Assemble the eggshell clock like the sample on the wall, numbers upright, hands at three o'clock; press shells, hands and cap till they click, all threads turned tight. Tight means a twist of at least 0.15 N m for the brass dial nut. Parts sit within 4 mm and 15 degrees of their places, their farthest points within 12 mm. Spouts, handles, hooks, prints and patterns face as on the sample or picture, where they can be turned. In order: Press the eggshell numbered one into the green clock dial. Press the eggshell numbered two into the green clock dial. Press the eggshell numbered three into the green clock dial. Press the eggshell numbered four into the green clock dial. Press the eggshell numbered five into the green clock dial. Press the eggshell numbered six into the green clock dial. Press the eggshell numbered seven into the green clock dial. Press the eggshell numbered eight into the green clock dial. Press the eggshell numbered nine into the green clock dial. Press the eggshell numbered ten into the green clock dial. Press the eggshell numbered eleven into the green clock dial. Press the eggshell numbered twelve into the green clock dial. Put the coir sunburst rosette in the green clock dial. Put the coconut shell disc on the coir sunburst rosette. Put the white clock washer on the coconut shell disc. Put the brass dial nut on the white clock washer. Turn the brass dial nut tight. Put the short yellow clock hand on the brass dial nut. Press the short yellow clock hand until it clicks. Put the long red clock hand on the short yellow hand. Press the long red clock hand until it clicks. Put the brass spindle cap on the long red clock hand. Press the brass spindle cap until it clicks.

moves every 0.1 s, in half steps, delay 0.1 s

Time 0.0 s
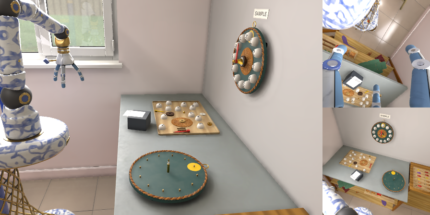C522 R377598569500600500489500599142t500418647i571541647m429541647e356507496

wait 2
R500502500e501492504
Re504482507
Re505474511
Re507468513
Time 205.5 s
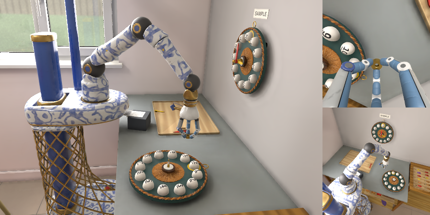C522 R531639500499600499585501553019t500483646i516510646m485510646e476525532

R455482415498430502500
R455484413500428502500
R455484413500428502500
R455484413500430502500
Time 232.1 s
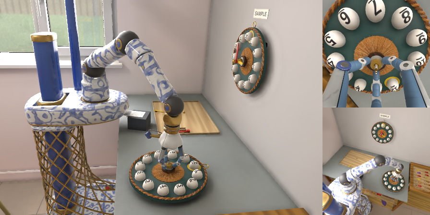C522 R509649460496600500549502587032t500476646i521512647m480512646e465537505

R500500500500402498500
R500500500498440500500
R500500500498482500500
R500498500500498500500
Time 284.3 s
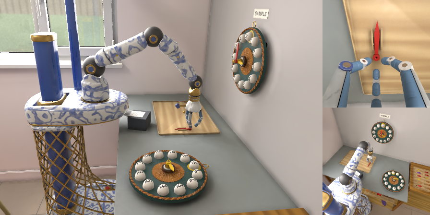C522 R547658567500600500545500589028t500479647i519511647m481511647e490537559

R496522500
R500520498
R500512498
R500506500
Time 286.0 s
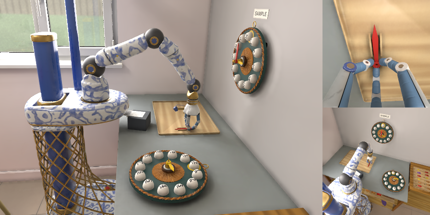C522 R545662567500600500549500587013t500486647i513508647m488507646e490537559

R483456455500544500500
R476460425500554500500
R471468411500562500500
R471472405500568500500
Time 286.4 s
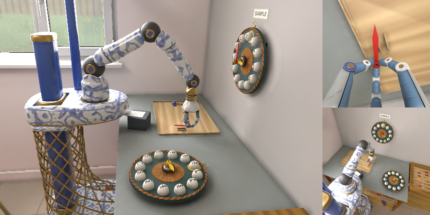C522 R542653558501600500573499569013t500486647i513508647m488507646e486530556

R471474405502568502500
R469476403502568502500
R469476405500568500500
R469474407500568500500
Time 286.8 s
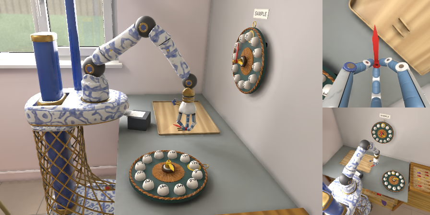C522 R535647536501600501597499523013t500486647i513508647m488507646e481524548

R469474405500568500500
R469476403500568500500
R469476405500568500500
R469476405502568502500
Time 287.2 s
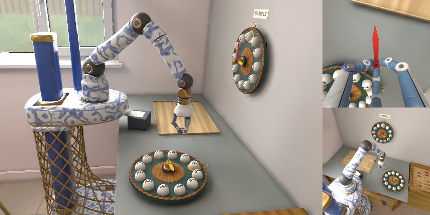C522 R528642515502600500595499470013t500486647i513508647m488507646e477521542

R469476405502568500500
R469476405500568500500
R469478403500568500500
R471482405502568500500
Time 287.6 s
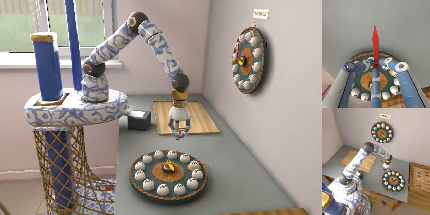C522 R520636491502600501562499421013t500486647i513508647m488507646e474521534

R469488403502568500500
R467494403500566500500
R471498413500564500500
R478500427500558500500
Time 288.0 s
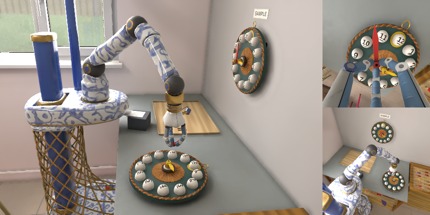C522 R513634473502600501520501402013t500486647i513508647m488507646e474525527

R484500446500546500500
R487498466500536500500
R494498484500520500500
hold
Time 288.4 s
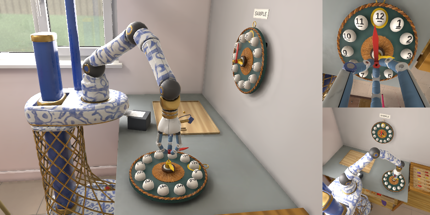C522 R509633460502600501481501402013t500486647i513508647m488507646e474530522

Ri491494495
hold
R500502502
R502514500500502500500
R502524500500504500500
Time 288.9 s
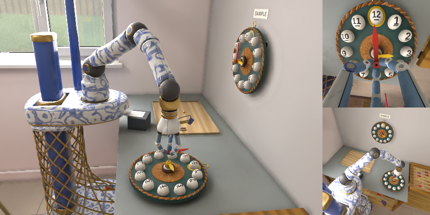C522 R509634460502600501480501402013t500486647i513508647m488507646e475531521

R500524500500506500500
R498520502
R500518500500502500500
R500516500
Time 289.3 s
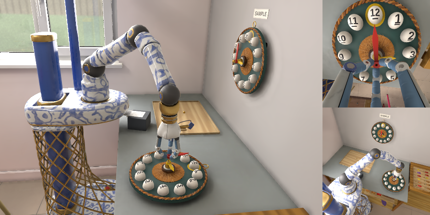C522 R509639460502600501477501403013t500486647i513508647m488507646e476534521

R500516500
R500516500
hold
hold
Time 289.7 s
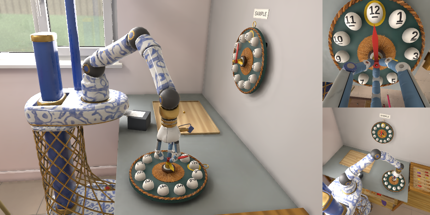C522 R509643460502600501477501403013t500486647i513508647m488507646e477535520

hold
Rt500505498i494495497m506497497
Rt500502499i498498499m502499499
Rt500499500i501500500m499500500
Rt500499500i501501500m499501500
Rt500498500i501501500m498501500
Rt500497500i502501500m498501500
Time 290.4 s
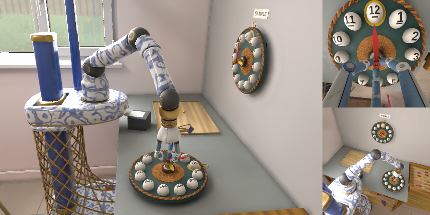C522 R509643460502600501477501403017t500484647i515509647m486508647e477535520

Rt500495500i504502500m496502500
hold
Rt500497500i502501500m497502500
hold
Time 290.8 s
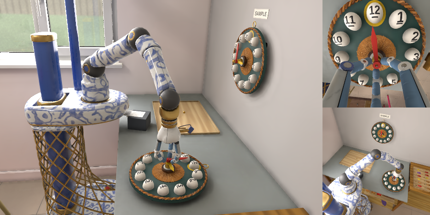C522 R509643460502600501477501403026t500479647i518511647m482510647e477535520

hold
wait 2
R500494500498500502500
R502488500498500504500
R502490500498500504500
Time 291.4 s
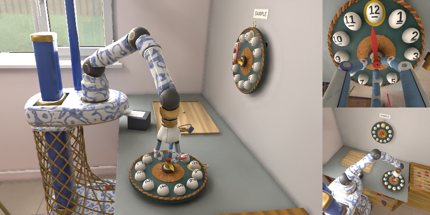C522 R509642460501600500477500403027t500479647i518511647m481511647e477535520

hold
hold
Rt500503500i497498500m503498500
Rt500505500i495497500m504497500
Rt500505500m504497500
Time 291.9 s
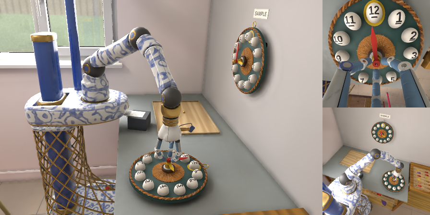C522 R510641460500600500477500403022t500481647i516510647m483510647e477535521

Rt500505500i495497500m505497500
Rt500505500i495497500m505498500
Rt500505500i495497500m505498500
Rt500501500i497498499m502499499
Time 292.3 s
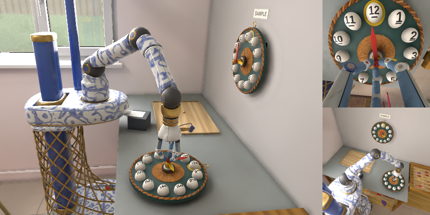C522 R510641460500600500477500403013t500486647i513507648m487508647e477535521

R500500500t500505497i491495495m508495495
hold
Rt500507497i491495495m508496496
Ri492496496m508496497
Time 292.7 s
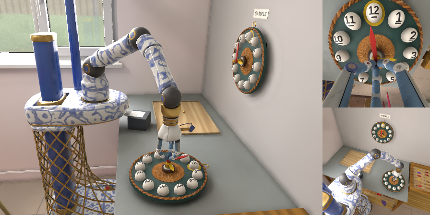C522 R510641459500600499477499403005t500490645i509505646m490505645e477535521

Rt500505498m509496496
Rt500506498i490495495m510495495
R500502500500502500500t500506497i489494494m511494494
R500504500500510500500t500507496i488493493m512494493
